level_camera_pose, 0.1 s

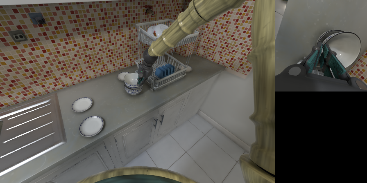R 24 500 654, -21 96 16, -71 -27 66, 7. Base. Camera 1495, 0 67 74, 100 0 0
R506625413479596516429473566007 B500500500

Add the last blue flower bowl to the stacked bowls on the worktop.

R506629413478596517430472565000
